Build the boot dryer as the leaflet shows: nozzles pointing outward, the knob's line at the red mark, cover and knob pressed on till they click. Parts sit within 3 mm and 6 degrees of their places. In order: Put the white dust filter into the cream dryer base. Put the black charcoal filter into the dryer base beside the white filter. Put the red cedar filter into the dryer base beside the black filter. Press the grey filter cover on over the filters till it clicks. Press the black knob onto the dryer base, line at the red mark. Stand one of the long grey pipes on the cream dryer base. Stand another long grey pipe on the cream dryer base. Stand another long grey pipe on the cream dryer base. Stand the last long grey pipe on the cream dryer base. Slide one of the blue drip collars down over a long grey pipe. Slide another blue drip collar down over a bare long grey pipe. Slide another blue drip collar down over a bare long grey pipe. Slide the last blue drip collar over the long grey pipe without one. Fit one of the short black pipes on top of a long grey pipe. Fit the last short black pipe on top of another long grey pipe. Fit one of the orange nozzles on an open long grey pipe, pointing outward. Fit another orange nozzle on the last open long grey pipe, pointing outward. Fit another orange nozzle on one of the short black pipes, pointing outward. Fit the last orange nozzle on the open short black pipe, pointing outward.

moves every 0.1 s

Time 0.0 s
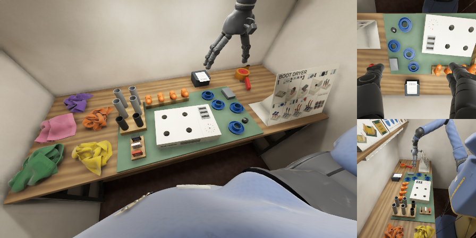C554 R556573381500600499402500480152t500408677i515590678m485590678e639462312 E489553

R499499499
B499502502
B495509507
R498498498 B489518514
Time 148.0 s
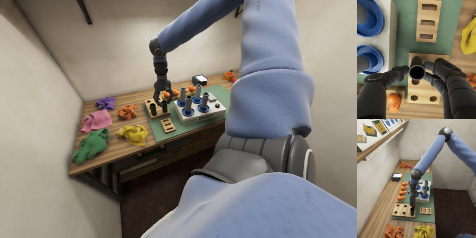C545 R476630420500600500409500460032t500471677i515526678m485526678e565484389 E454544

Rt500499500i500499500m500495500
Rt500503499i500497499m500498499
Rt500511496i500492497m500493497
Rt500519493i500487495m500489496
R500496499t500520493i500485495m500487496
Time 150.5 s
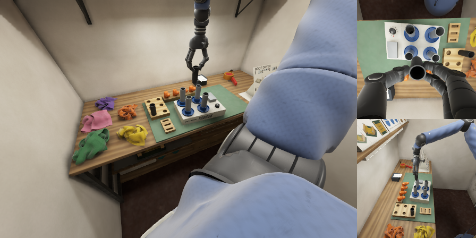C545 R530578442499600499405499468028t500474676i515525678m485525677e601467358 E454544

R511508503501500499500e503506503
Re501503503
R500499498
hold
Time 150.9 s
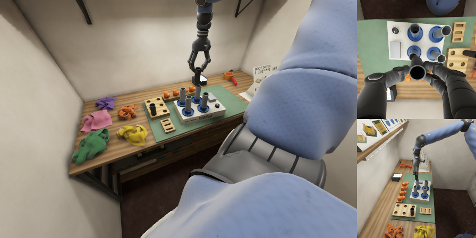C545 R533581443500600500405500468028t500474676i515525678m485525677e603468358 E454544

hold
hold
R505500499500500501500
R510502499
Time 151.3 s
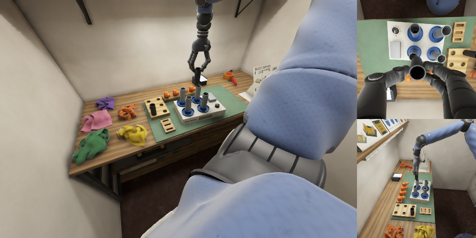C545 R533581443500600500405500468028t500474676i515525678m485525677e603468358 E454544

R511504498500500501500
R509505498500500501500
R505504499
R502503499
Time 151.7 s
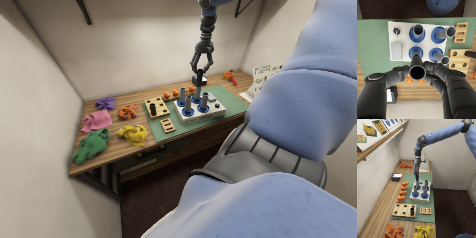C545 R537584443498600500405498468028t500474676i515525678m485525677e607471358 E454544

R500504498
R500506498
R500509498
R500512499
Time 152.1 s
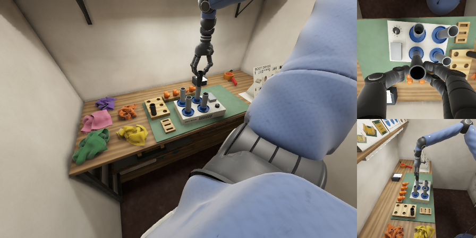C545 R538587443498600500405498468028t500474676i515525678m485525677e608472359 E454544

R499512499
R499508499
R500503498
hold
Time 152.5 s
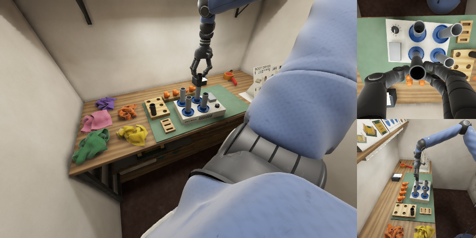C545 R538591443498600500405498468028t500474676i515525678m485525677e608474360 E454544

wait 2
R500499499t500513496i500489497m500490497
R500498498t500504499i500496499m500497499
Rt500499500i500501500m500501500
R500497498t500498500i500502500m500502500
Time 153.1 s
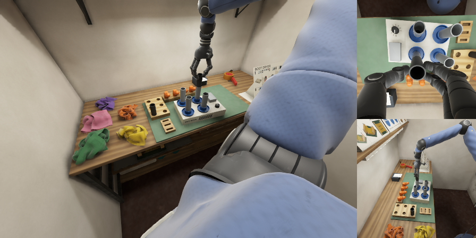C545 R538591443498600500405498468031t500472676i515526678m485526677e608474360 E454544

Rt500497500i500503500m500503500
Rt500496500i500504500m500504500
Rt500491500i500510500m500510500
Rt500493500m500508500
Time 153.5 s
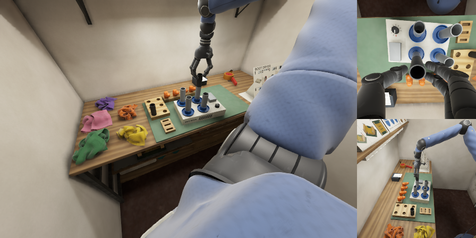C545 R538590443498600500405498468044t500466676i515533678m485532678e608474360 E454544

Ri500506500
R500495498t500498500m500503500
R499483498i500501500
R496471497
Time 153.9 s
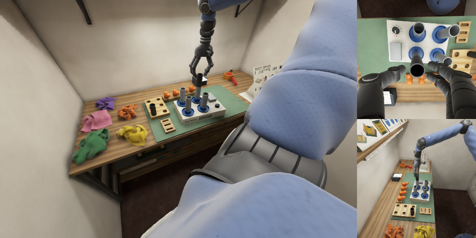C545 R537586443498600500405498468051t500462676i515536678m485536678e608473359 E454544

R483468492
R467475485500499500500e480485500
R456491482e476491508
R451507480499499500500
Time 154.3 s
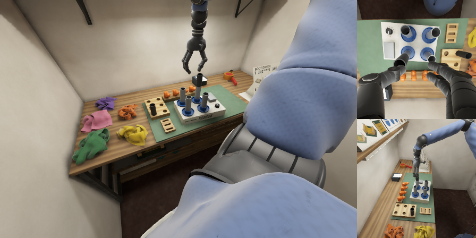C545 R525579439499600500405499468052t500462676i515537678m485537678e601466358 E454544

R450517480499498500500
R451521479500498500500
R451521479500498501500
R452522479500498501500
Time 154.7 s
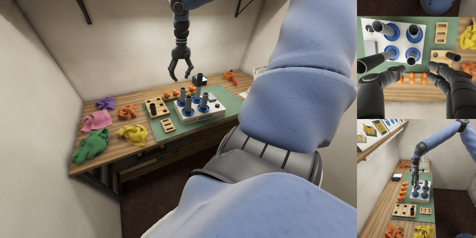C545 R502588429500600500406500465052t500462676i515537678m485537678e590467366 E454544

R452523479
R451523480500498501500
R451523480
R452523480500498501500
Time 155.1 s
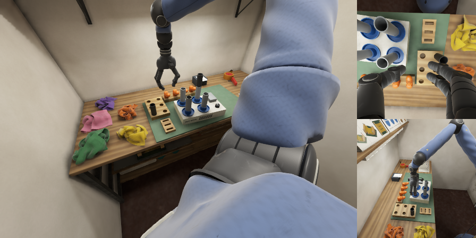C545 R482599421501600499407501463052t500462676i515537678m485537678e575468374 E454544

R453525480
R454527480
R457530482501499502500
R461533484500498502500
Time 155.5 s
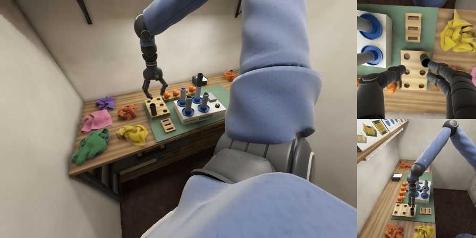C545 R463611414501600500408501461052t500462676i515537678m485537678e557470380 E454544

R473533488e478528524
R485529493500499501500e495537527
R496518498e505529519
Re504514508
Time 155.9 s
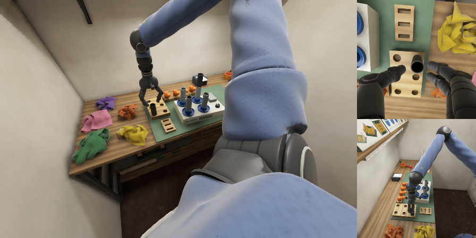C545 R457622411500600500408500460052t500462676i515537678m485537678e551481388 E454544

hold
hold
R499508498t500503500i500496500m500497500
R499518499t500504500i500495500m500496500
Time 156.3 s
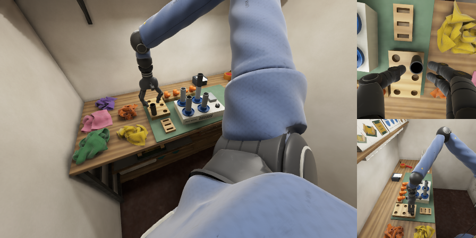C545 R457624412500600500409500460050t500463676i515536678m485536678e551482390 E454544

R500520499
R500515499t500504500i500495500m500496500
R501507498t500504500i500495500m500496500
Ri500495500
